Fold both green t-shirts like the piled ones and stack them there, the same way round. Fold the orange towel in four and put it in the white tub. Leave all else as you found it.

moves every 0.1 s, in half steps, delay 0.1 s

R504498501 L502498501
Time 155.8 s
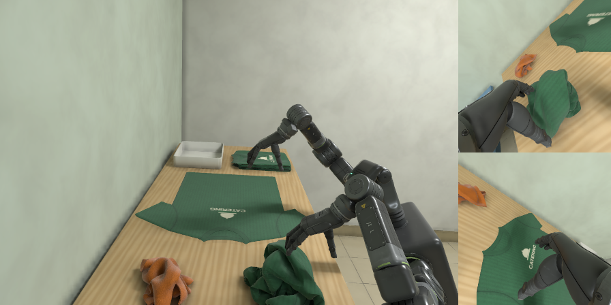C516 R539602556500600500402500521096t515488623i521606624m504606625r487607622l472604602e609598597 L562627457500600500598500478096t515512623i521394624m504394625r487393622l472396602e593620384

R510492525501506503500
R519480562504516506500
R526472588506524508500
R529472593506526506500
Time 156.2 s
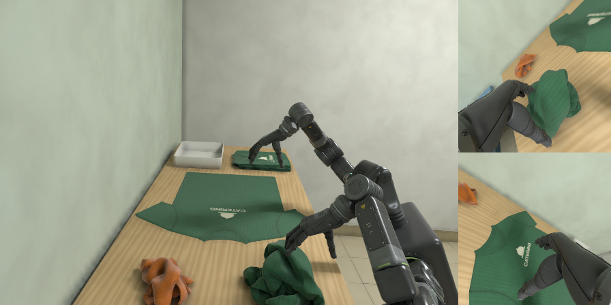C516 R541600564498600502404497529096t515488623i521606624m504606625r487607622l472604602e612598600 L562627457500600500598500478096t515512623i521394624m504394625r487393622l472396602e593620384

R529472593506526506500
R526472594508526507500 L502498501
R527472592508526507500
R529472593508526507500
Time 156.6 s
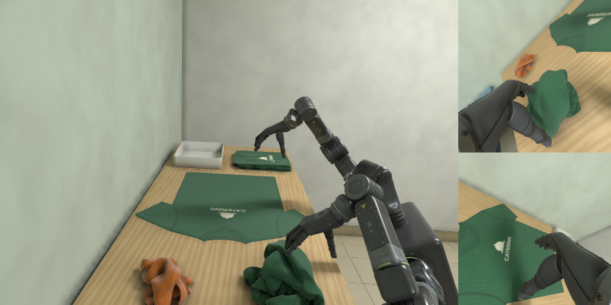C516 R547595584494599508412491546096t515488623i521606624m504606625r487607622l472604602e619598606 L562627457500600500598500478096t515512623i521394624m504394625r487393622l472396602e593620384

R528472590507526509500
R527474592506526508500
R528474590506526506500
R528472590508526507500
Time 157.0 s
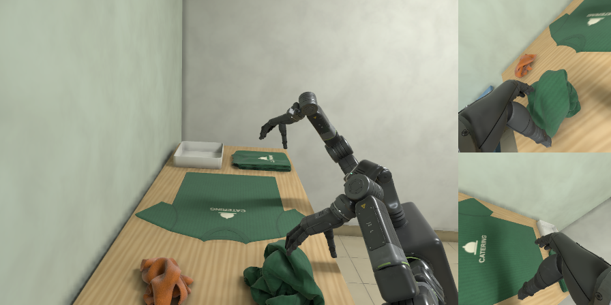C516 R552589603490599514423484562096t515488623i521606624m504606625r487607622l472604602e626598611 L562627457500600500598500478096t515512623i521394624m504394625r487393622l472396602e593620384

R528472590508526507500
R527472592508526507500
R527472592508526507500
R526472590508524507500
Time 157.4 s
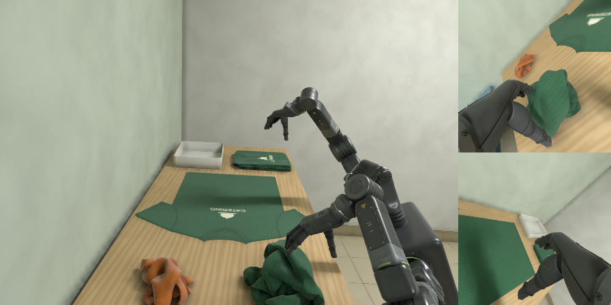C516 R557584623489597521437477574096t515488623i521606624m504606625r487607622l472604602e631598614 L562627457500600500598500478096t515512623i521394624m504394625r487393622l472396602e593620384

R528472590507526509500
R528472590507526509500
R528472590508526507500
R526474590508526507500
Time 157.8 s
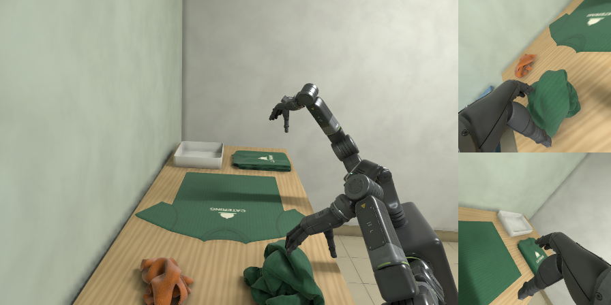C516 R562579640488596527451471582096t515488623i521606624m504606625r487607622l472604602e634597615 L562627457500600500598500478096t515512623i521394624m504394625r487393622l472396602e593620384

R524474589508526507500
R526472590507526509500
R521478567506520506500
R511488529
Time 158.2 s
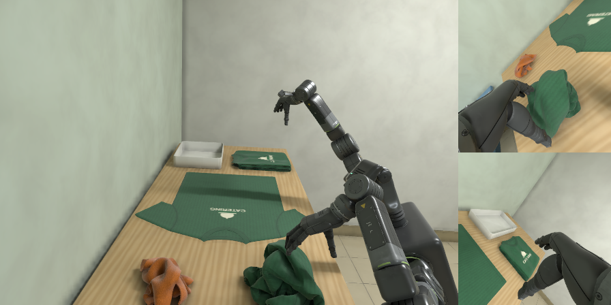C516 R568573662489593534471464589096t515488623i521606624m504606625r487607622l472604602e633595612 L562627457500600500598500478096t515512623i521394624m504394625r487393622l472396602e593620384

hold
R501498498
hold
R504496499 L503496499
R507486498e498494499 L504488499e494496504
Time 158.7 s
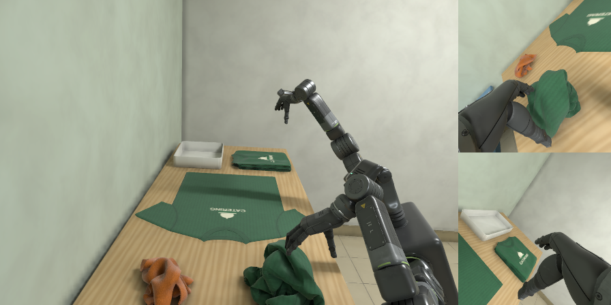C516 R568572664489593536473463589096t515488623i521606624m504606625r487607622l472604602e632594611 L562627457500600500598500478096t515512623i521394624m504394625r487393622l472396602e593620384

R510472497501500503500e503480497 L507476498499500502500e490490505
R510460495e510464495 L507462498501500503500e494478504
R510454497e512450491 L507454498e499468504
R508444496e510440484 L506446500499500502500e500458506
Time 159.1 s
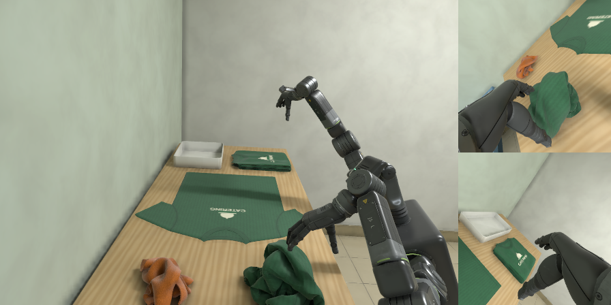C516 R570567663488592536473462589096t515488623i521606624m504606625r487607622l472604602e634590611 L563623457499600500598501478096t515512623i521394624m504394625r487393622l472396602e592617385

R505440498e502436475 L504442499499500502500e499454508
R500446500500500500500e500438477 L500446500e504456506
R498452499e503446484 L500454500e508456503
R500454500e505446485 L500454500e510456501
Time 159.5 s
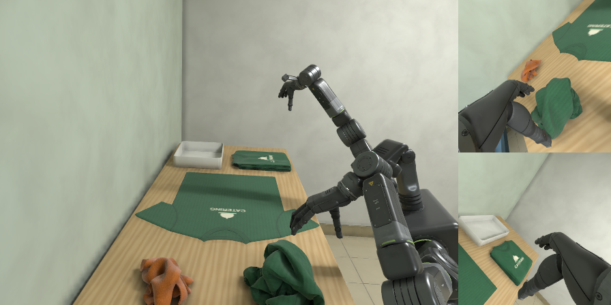C516 R571555663488592536473462589096t515488623i521606624m504606625r487607622l472604602e635577607 L564611457498600501598502478096t515512623i521394624m504394625r487393622l472396602e593608386

R502452501e503446484 L501452498e510456501
R503454499e503448484 L503454499e510456501
R501456498e502448484 L502456501e510458501
R498456499e499448478 L500456500e509458503
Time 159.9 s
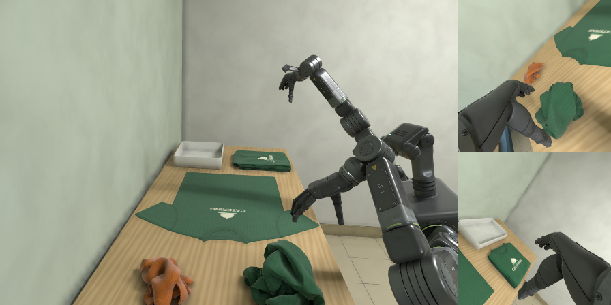C516 R571545663488592536473462589096t515488623i521606624m504606625r487607622l472604602e636565603 L564601457498600501598502478096t515512623i521394624m504394625r487393622l472396602e595598386

R498452499e493446472 L500452500e507458505
R498452499e489446464 L500452500e507456505
R498456499e487448464 L500456500500500500500e507460505
R500458500e478450454 L500458500e507462505
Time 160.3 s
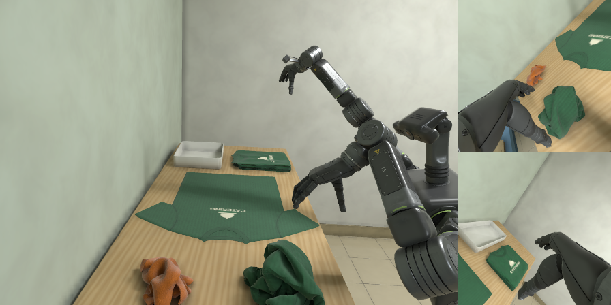C516 R570536663488593536473462589096t515488623i521606624m504606625r487607622l472604602e635553598 L563592457498600501598502478096t515512623i521394624m504394625r487393622l472396602e597589387

R498460499e476454453 L500460500e505464504
R501456498e490454469 L500458500500500500500e504464506
R514442496e509450486 L498456499e502464507
R522438497501500503500e517448493 L500462500e502468505
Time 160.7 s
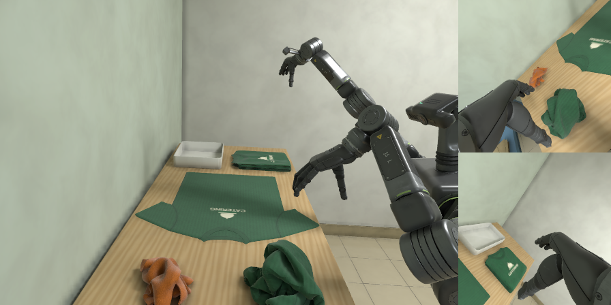C516 R569528663488592536473462588096t515488623i521606624m504606625r487607622l472604602e632543589 L563583457499600501598501478096t515512623i521394624m504394625r487393622l472396602e598581388

R522448497501500504500e510454489 L502472501501500498500e502474505
R514466496e505470491 L500484500e497488508
R505486498e501488496 Le493502508
hold
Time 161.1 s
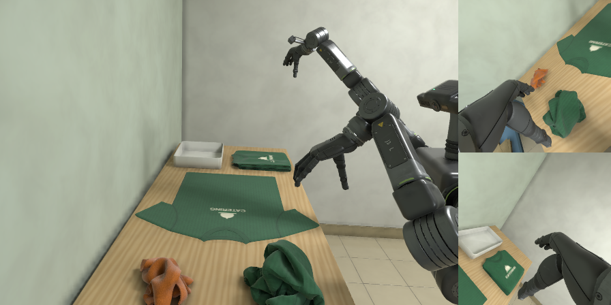C516 R573517662485592537474461588096t515488623i521606624m504606625r487607622l472604602e634534587 L563577457500600501598500478096t515512623i521394624m504394625r487393622l472396602e598576389

hold
hold
L504496499
R507496498
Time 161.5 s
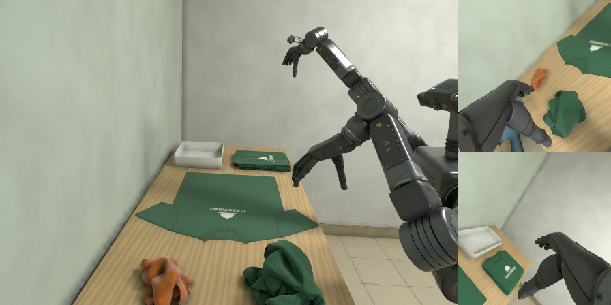C516 R573517662486592537474461588096t515488623i521606624m504606625r487607622l472604602e634533587 L562578457500600501598500478096t515512623i521394624m504394625r487393622l472396602e598577390

B501498500
B503492502
B507484504
L502496507498500499500 B511476505
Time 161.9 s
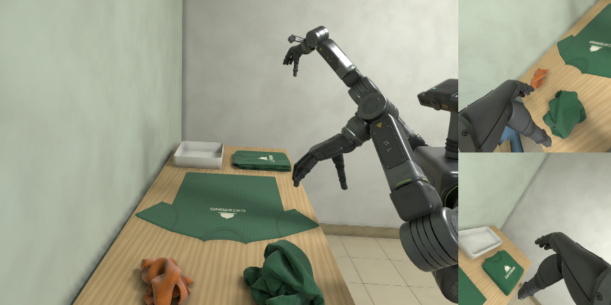C516 R573516663486592537474461588096t515488623i521606624m504606625r487607622l472604602e634533588 L562578457500600501598500479096t515512623i521394624m504394625r487393622l472396602e598577391

B514469506
L499496508 B517462508
B520456510
B522451511
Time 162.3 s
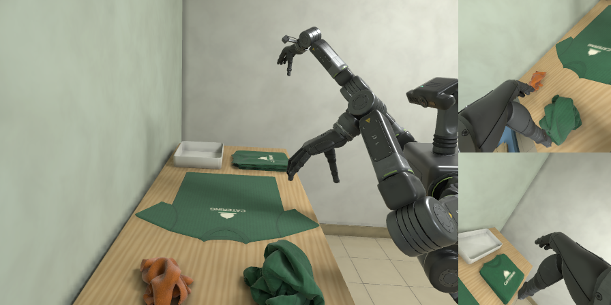C516 R567517675485592536472461588096t515488623i521606624m504606625r487607622l472604602e629533601 L560577470500600500598500480096t515512623i521394624m504394625r487393622l472396602e596576404

B524447511
B526443512
B527440513
B528438513
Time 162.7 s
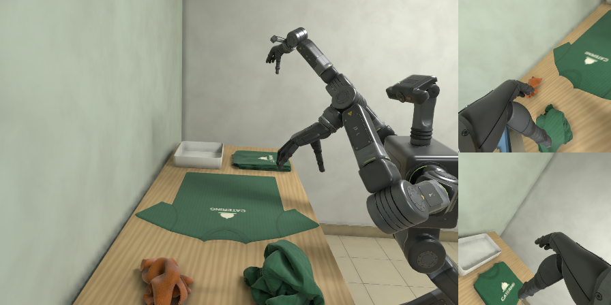C516 R555517696484592536469461586096t515488623i521606624m504606625r487607622l472604602e619533623 L555577490500600500599500484096t515512623i521394624m504394625r487393622l472396602e594576426

B529437513
B529438514
B528438514
B527440513
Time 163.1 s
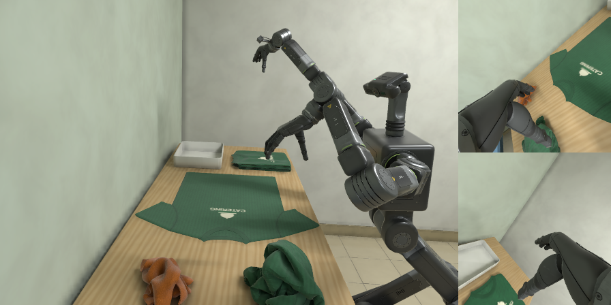C516 R540517721482592535465461585096t515488623i521606624m504606625r487607622l472604602e607533650 L549577515500600500599500488096t515512623i521394624m504394625r487393622l472396602e591577452

B526443512
B524447511
B522452510
B519458509
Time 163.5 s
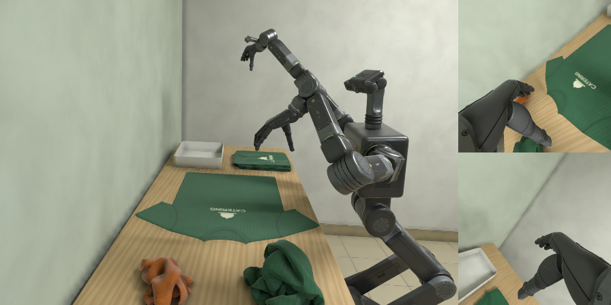C516 R527517741481592534462461584096t515488623i521606624m504606625r487607622l472604602e596533675 L543577535500600500600500491096t515512623i521394624m504394625r487393622l472396602e587576476

B516464508
B513470507
B510477505
B507485503
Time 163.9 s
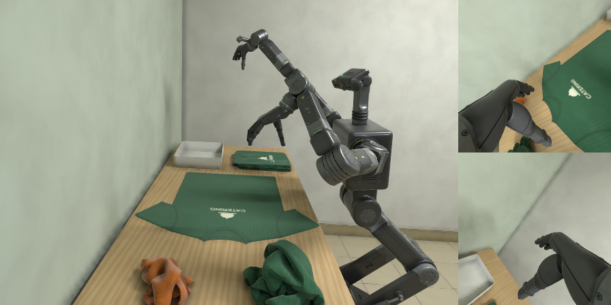C516 R516517756480592534460461583096t515488623i521606624m504606625r487607622l472604602e588533690 L538577551500600500600500494096t515512623i521394624m504394625r487393622l472396602e584577491

B503493501
hold
hold
hold
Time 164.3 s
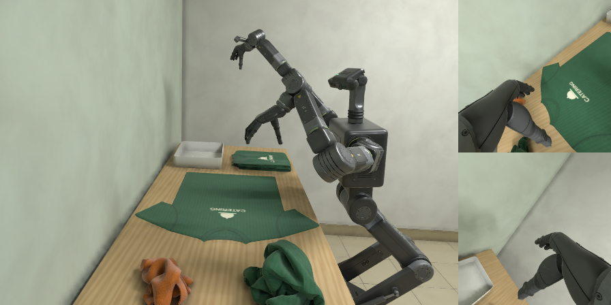C516 R513517760480592534460461583096t515488623i521606624m504606625r487607622l472604602e586533694 L536577556500600500600500495096t515512623i521394624m504394625r487393622l472396602e583577495

hold
hold
hold
hold
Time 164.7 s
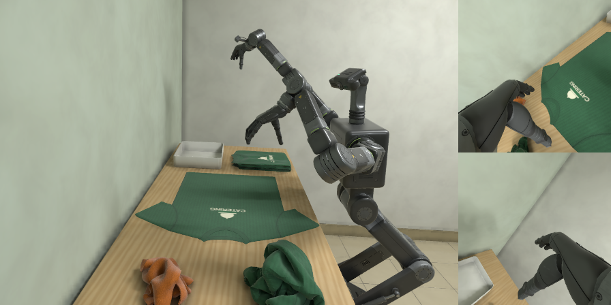C516 R513517759480592534460461583096t515488623i521606624m504606625r487607622l472604602e586533694 L536577555500600500600500495096t515512623i521394624m504394625r487393622l472396602e583576495

hold
hold
hold
R497504497500498500500t500501500i500499500r500499500l500499500e518506553 L498502499t500498500i500501500r500501500l500501500
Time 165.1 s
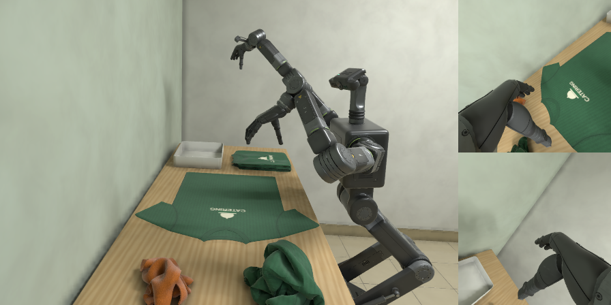C516 R513517760480592534460461583096t515488623i521606624m504606625r487607622l472604602e586533694 L537577555500600500600500495096t515512623i521394624m504394625r487393622l472396602e583576495

R496512492498496499500t500506502i500497501m500498500e537520594 L494504500t500494502i500503501m500502500
R503524492497494497500t500501500i500499500m500499500e535520587 L494506500t500497501i500502501
R505518491498494499500m500499500e525514555 L494506500t500501500i500499500m500501500e506498496
R500520487499494497500 L493508495i500499500e506500496
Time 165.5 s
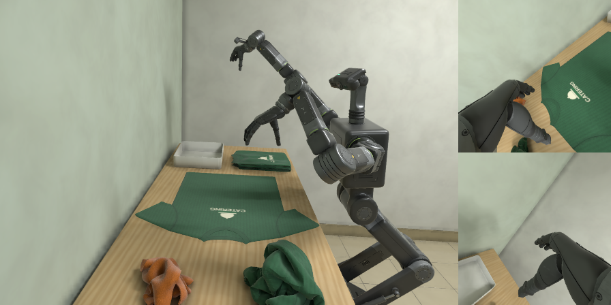C516 R512519758480592533457461582096t515491624i521604625m504605625r487606622l472603602e591536707 L535578555500600500600500495096t515508624i521396625m504395625r487394622l472397602e583577495

R499516485499494497500i500501500 L491506495e505496498
R497516484498494499500 L491506497
R498518489498494499500 L492504497
R497530484497490497500t500501501i500498501m500499500r500499500l500500501 L489510496t500499500i500501500m500501500r500502500l500502502
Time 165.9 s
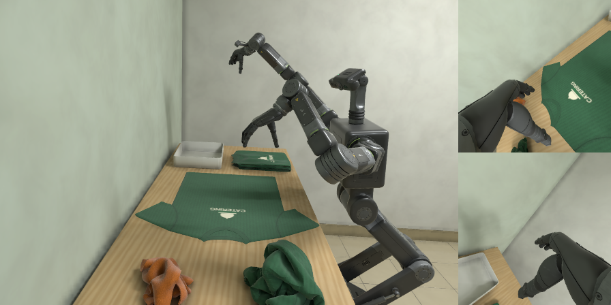C516 R512524755480593531453463580096t515489623i521605624m504605625r487606622l472603602e594538714 L533580554500600500600500495096t515511624i521395625m504395625r487394622l472397602e584577494

R492554470496484494500 L477520494
R486574455494478492500t500502501i500498501m500497500r500497500l500499501 L465530492t500498501i500503501m500502500r500503500
R484582450494476492500r500498500l500498501 L461534491i500501500m500502500l500501500
R484582450493476491500t500503501m500499500r500497500l500498501 L461532491t500497501i500503501m500501500r500502500l500501500
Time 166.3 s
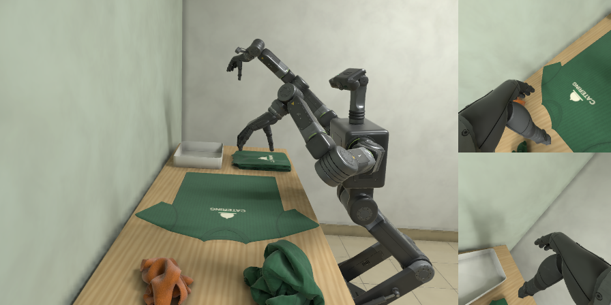C516 R510535749480594527444466575096t515490624i521603625m504604625r488604622l472603603e597544722 L528584553500600500600500495096t515510624i521397625m504396625r488396622l472398604e584579494

R484582450493476491500t500507502i500498501l500498501 L461532491t500498500i500501500m500502500e501510498
R484580450492476493500t500502500i500501500m500498500l500502499 L461532491t500499500i500501500m500501500r500502500l500500501
R484580450494476494500t500502500m500499500r500498500l500499501 L463532491t500495501i500503501m500502500l500501501
R483582452494476492500t500510502i500496501m500496500r500497500l500497501 L463532491t500498500i500502500m500502500l500502501
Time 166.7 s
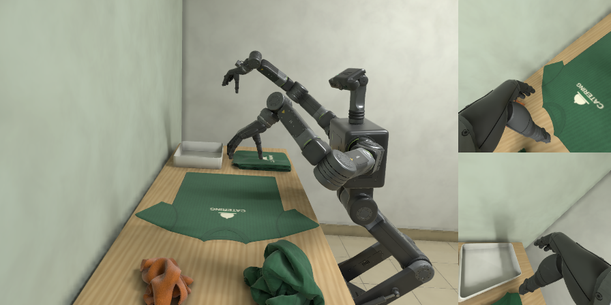C516 R506550740482596520431473567092t515495625i521601626m504603625r488602622l472601604e598553729 L520591552501600500600499495093t515507624i521399625m504398625r488398622l472399604e583582494

R483582452494476492500t500500499i500498500l500499501 L461532491t500496501m500501500r500502500
R483580452493476491500t500500499m500496500r500497500l500498501 L461532491t500489502i500505501m500503501r500503500l500502501
R484580450493476491500 L461532491t500499500i500501500m500503500l500499500
R484580450494476492500t500500499i500504498m500497500r500498500l501499500 L461530491t500494501i500503501r500503500l500502501
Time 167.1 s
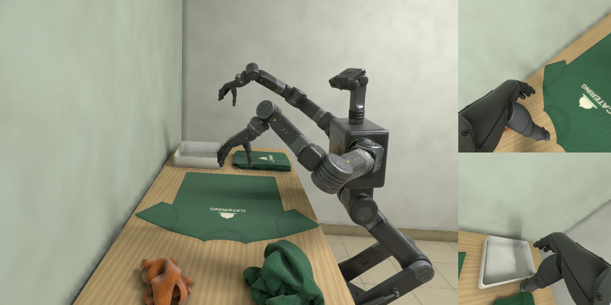C516 R501570728485598512418481553084t515498625i521596627m504599625r488599622l472601604e598560733 L510599550501600500600499495086t515502625i521402626m504400625r488401622l472401605e582585495

R484582450494476494500i500504498l500499500 L461532491t500507498i500498499m500500499l500497499
R483582452494476494500t500502500i500499498m500497500r500498500e490524503 L461532491t500501499i500502499m500503500r500503500l500502501
R483582452493476491500t500509501i500504499r500498500l500497502 L461532491i500501499l501500500
R480582455494478492500t500503500i500507498l500496502 L461536491t500498499i500503499m500505500r500503500l501505503
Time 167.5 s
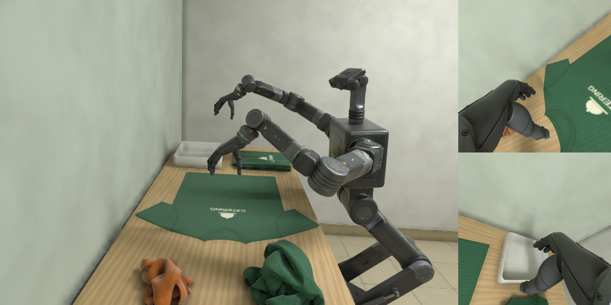C516 R498588717489599506409487539082t515498624i521596627m504596625r488596622l472598605e596566734 L502606548501600500600499495084t515502625i521404626m504402625r488404621l472400605e579588497

R477584464498482495500i500502499m500498500r500498500 L462552493t500494500i500503500m500502500
R474582472499486497500t500500499i500494499m500497500r500496500l500499501 L461562495t500484501i500509501m500505500r500503500l500505502
R473584474499488497500t500504500i500497500m500499500r500498500l500499501 L461566495t500498500i500502500m500503500l500501500
R473584476499490497500t500516500i500496501m500496500r500497500l500498501 L462564493t500495500i500504500r500503500l499501501
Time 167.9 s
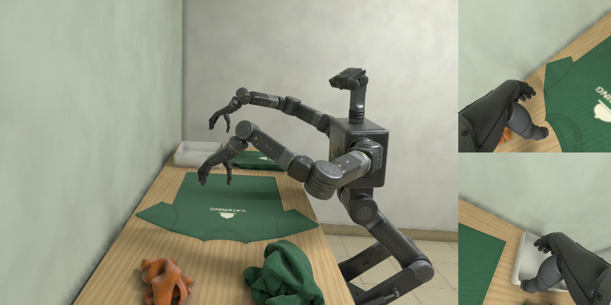C516 R493604710493600503404492527079t515502624i521599626m504594625r488594622l472595607e592572733 L494615546501600500600499495076t515498625i521407625m504406625r488406621l473406607e577592499

R473584476499488496500t500501500i500498500r500497500l501498501 L462564493t500505499i500499500m500501500
R473584474499488496500t500499500i500495500m500496500r500496500l501496502 L460564492t500501500i500501500m500501500r500504500l499501500
R473584474499488497500t500496500i500502499m500499500r500498500l500498501 L460564492t500494500i500505500m500504500e485520520
R473584476499488497500t500508500i500502500m500499500 L461564495t500499500i500503500m500504500r500504500l500502501e484518522
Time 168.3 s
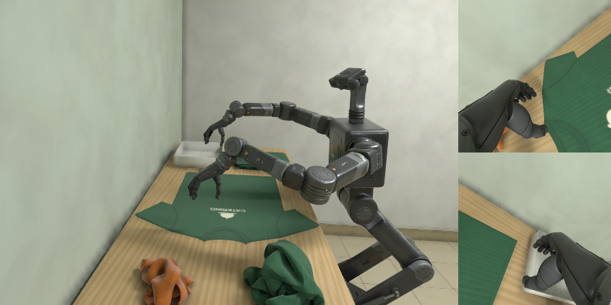C516 R486624704496600501402496518068t515508624i521592626m504589625r488590622l473592608e586579729 L484631545501600500600499495068t515494625i521411626m504410625r488410621l472409608e574598502

R474584476499488497500t500501500i500498500m500497500r500498500l500498501 L461564495t500493500i500502500m500502500r500502500
R475582474499490497500t500501500i500490500m500495500r500496500l500496500 L461564495t500502500i500501500m500501500l500503500
R473584474499490497500t500506500i500496500m500497500r500497500l500498500 L462564493t500499500m500501500r500502500
R478568479501490498500t500499500i500502500 L470552494t500491499i500506500m500504500
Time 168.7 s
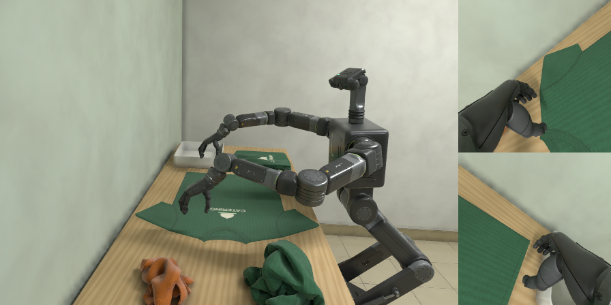C516 R480643699499600500400499509063t515510624i521590626m504586625r488587622l473588609e580587724 L475645544501600500600499495060t515489625i521415626m504413625r488413621l472411609e571602508

R491534490t500499500i500499500m500499500r500499500l500501500 L484526497t500501500i500500499m500501500
Rt500502500m500498500l500499500 Li500499500m500502500
R504494501t501514499i500491500m500496500l500499500
Rt500498500i501500500m499500500 Li500499500
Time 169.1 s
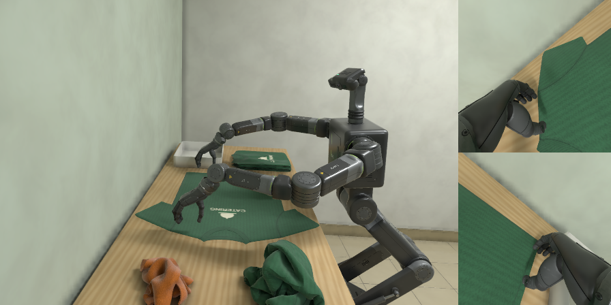C516 R477652696500600500400500505060t515511625i521588626m504584625r488585622l472588609e576592720 L471653543500600500600500495057t515488625i521417625m504415625r488415621l472413609e569605511

Ri500499500m500501500
hold
Rt500496500
R504496499 L504494501
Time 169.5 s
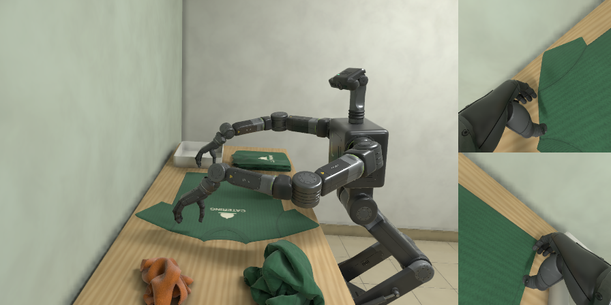C516 R477652696500600500400500505059t515510625i521585626m504584625r488585622l472587609e576592720 L471652543500600500600500495060t515491625i521416625m504416625r488415621l472413609e569605511

L504494501
hold
hold
R502514501 L502516501
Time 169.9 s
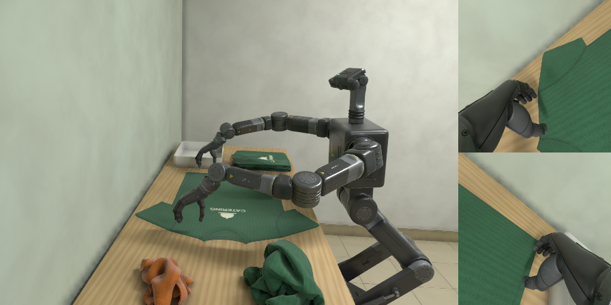C516 R477652696500600500400500505060t515510625i521585626m504584625r488585622l472587609e576592720 L471652543500600500600500495060t515491625i521416625m504416625r488415621l472413609e569605511

R502532501 L502532501
R501542503 L502542501
R501538503 L502538501
R502526501 L502528501
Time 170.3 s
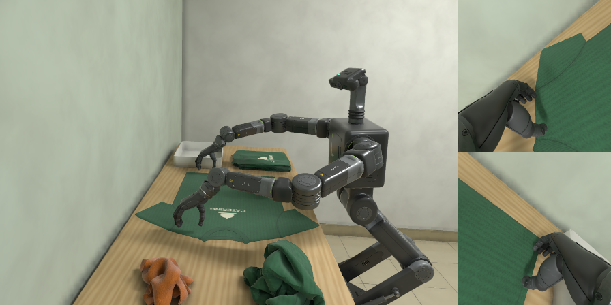C516 R477658696500600500400500505060t515510625i521585626m504584625r488585622l472587609e576594719 L471658543500600500600500495060t515491625i521416625m504416625r488415621l472413609e569608512

R504516499 L503516499
R503510499 L503510499
R502508501 L503506499
L502504501
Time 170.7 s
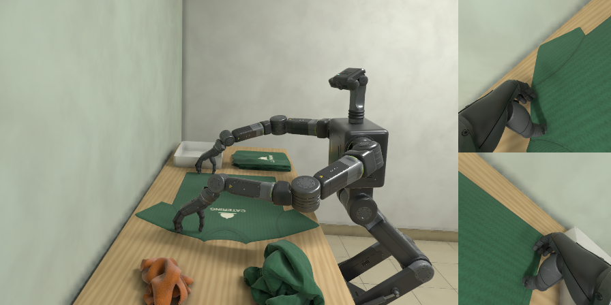C516 R477663696500600500400500505060t515510625i521585626m504584625r488585622l472587609e576597718 L471663543500600500600500495060t515491625i521416625m504416625r488415621l472413609e569610513

R503500499
Li500501500r500502500l500502500
Lt500496500i500503501m500501500r500506500l500506500
Lt500492499i500505500m500503500
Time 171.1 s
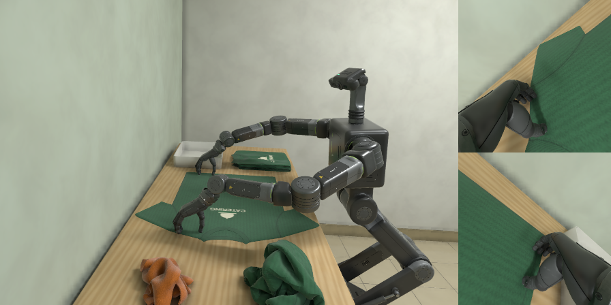C516 R477663696500600500400500505060t515509625i521585626m504584625r488585622l472587609e576597718 L471663543500600500600500495060t515491625i521416625m504416625r488415621l472413609e569610513

Li500505500r500505500l500504500
Li500504500m500503500r500504500l500503500
Li500504500m500504500r500505500l500505500
Re497494497 Lr500505500l500505500
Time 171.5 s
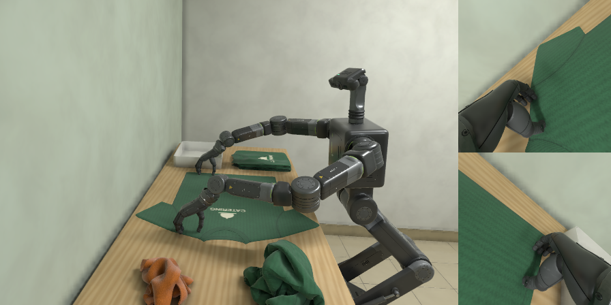C516 R477663696500600500400500505060t515509625i521585626m504584625r488585622l472587609e576597718 L471663543500600500600500495049t515484624i521420625m504419625r488422622l472420609e569610513

L504496499i500503500m500503500r500504500l500505500
Lm500502500r500503500
R504496499 Li500502500m500502500r500503500l500502500
L502498501l500502500
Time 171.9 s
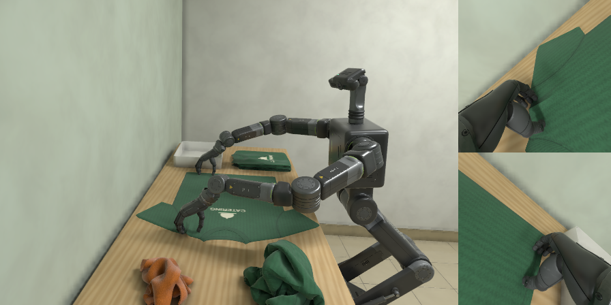C516 R477663696500600500400500505060t515509625i521585626m504584625r488585622l472587609e575596718 L471663543500600500600500495045t515483624i521423625m504422625r488427622l472425609e569610513

Lm500502500
Li500501500r500502500l500502500
hold
Li500501500
R502498501t500501500m500499500r500498500l500498500 Li500501500m500501500
R502500501t500503500r500495500l500495500 L502498501r499499500l500499501
R502502501t500511499i500496499m500497499 L502500501i500499500m500499500r499495500l500496501
